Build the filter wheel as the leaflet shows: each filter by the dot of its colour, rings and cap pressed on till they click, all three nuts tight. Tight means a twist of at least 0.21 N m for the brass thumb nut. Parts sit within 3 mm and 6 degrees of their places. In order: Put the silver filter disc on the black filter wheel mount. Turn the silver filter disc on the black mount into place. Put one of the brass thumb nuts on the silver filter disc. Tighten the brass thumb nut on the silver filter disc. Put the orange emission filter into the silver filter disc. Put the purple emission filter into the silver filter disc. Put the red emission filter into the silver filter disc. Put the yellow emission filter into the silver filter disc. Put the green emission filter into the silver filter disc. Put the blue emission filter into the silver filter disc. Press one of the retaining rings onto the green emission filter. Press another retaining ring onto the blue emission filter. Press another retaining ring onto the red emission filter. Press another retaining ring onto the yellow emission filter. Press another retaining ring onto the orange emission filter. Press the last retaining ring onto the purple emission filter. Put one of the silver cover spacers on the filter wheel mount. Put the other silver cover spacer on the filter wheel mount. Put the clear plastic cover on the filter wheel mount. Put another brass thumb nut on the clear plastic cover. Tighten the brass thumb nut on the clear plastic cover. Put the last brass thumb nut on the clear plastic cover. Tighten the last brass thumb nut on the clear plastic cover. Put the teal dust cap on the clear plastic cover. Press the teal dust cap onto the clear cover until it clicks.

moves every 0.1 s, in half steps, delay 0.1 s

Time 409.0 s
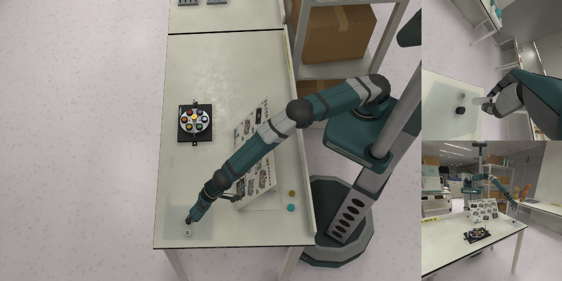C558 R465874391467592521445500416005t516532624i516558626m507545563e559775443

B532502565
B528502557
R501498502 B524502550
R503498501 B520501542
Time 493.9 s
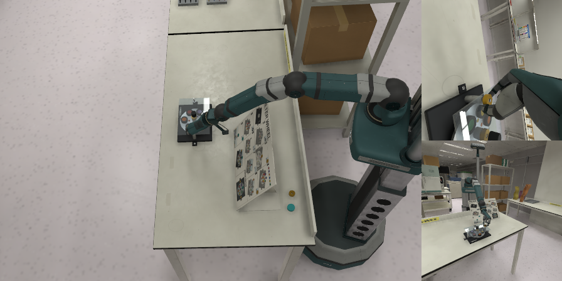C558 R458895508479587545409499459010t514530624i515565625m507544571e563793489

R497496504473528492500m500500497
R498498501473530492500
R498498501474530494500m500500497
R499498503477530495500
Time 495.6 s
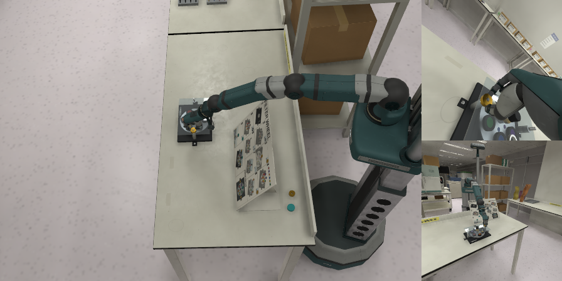C558 R458895509499600501402499518006t508533623i517562624m507545562e564800492

R504500498490514503500t518532485
R504500500482526505500
R503500501478530505500
R503500501480528504500t519531485
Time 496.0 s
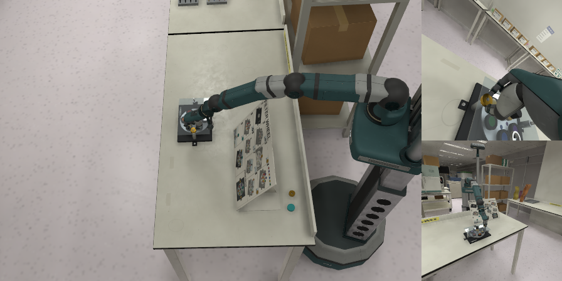C558 R458895509497600495404499527006t508533622i517563624m507545562e564799493

R504500498486518503500
Rt520531486
R500500496498502501500
Rt521531486
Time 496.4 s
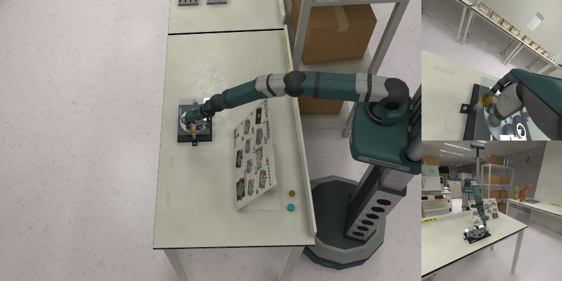C558 R458895509493599486408499539006t508533622i517563624m507545562e564798493

R501500497498504501500
R501500497490514503500t522531485
R504500498481524508500
R504500498479528511500
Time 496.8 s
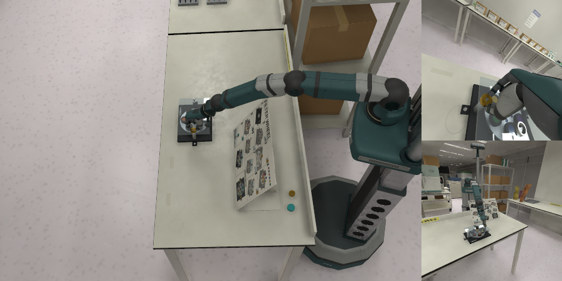C558 R459895510489598481412500547004t509534622i516562624m507545562e564796494

R502500495480528513500t509528487i505471486
R495498487487518509500t506527488i505472487
R493498483
hold
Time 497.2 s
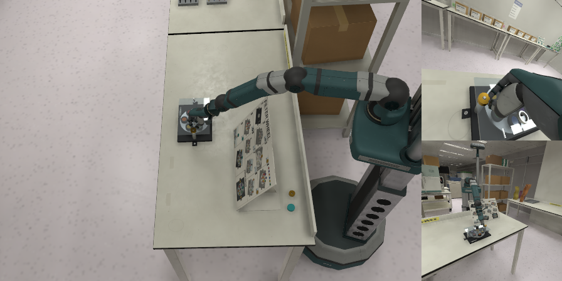C558 R459895511480594474419499559000t511552616i516557623m507545562e564794495

Rt507510496i506473486
R499498482m500500501
R499488482t506502500i504480492m500500502
R500478484t505486506i501496499m500499504
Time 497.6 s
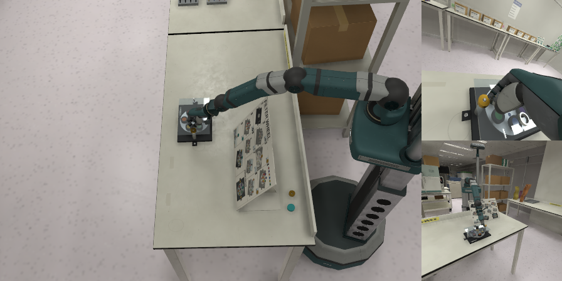C558 R458895511480594474419499559000t510554616i516557623m507545562e564795495

R499470482t501467508i499516502m500499510
R501468481t502464508i499519501m500499507
R501482490t504472505i499518502
R497494504t503489501m499500502
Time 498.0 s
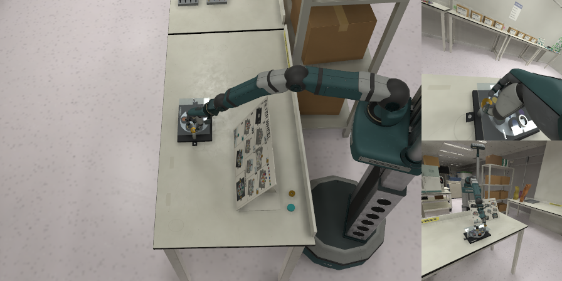C558 R459890507480594474418499558018t512525624i515571625m507544571e564790493

R498500508i500501500m499500504
hold
Rm500500502
R501500497
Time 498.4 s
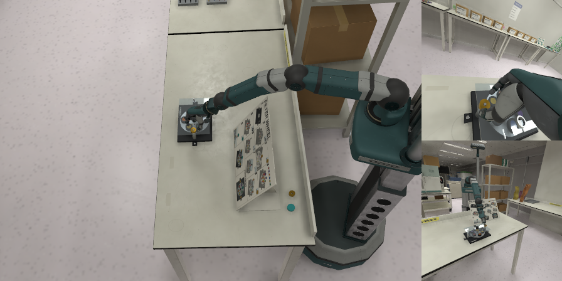C558 R458889509480594474419499558025t515519624i515575625m506543574e564789494

hold
R500500496
R500500496500500500500
hold
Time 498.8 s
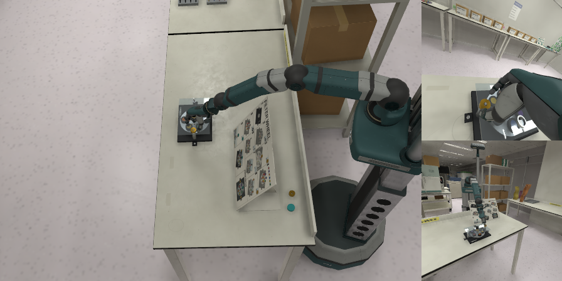C558 R458890508480594473418499558025t515519624i515575625m506543574e564789494

hold
hold
hold
hold
R498504501509488495500
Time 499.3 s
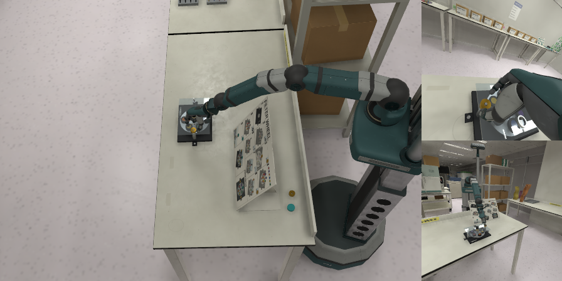C558 R458890508480594473419499558025t515519624i515575625m506543574e564789494

R497508499519476492500
R498512496522472490500
R498512496522472490500
R498512496522470490500
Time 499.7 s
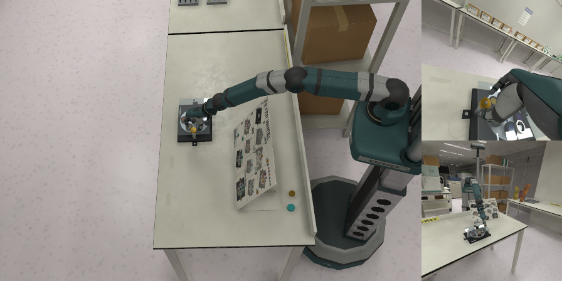C558 R458891508488598481411498546025t515519624i515575625m506543574e564792493

R498512496520470491500
R498512496520470491500
R498510496519472492500
R499506498512482496500
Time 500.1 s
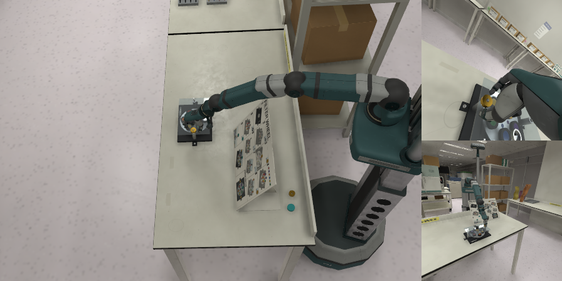C558 R458894508499600497403500523025t515519624i515575625m506543574e564800492

R499502498
hold
hold
R501500497512484501500t500501500
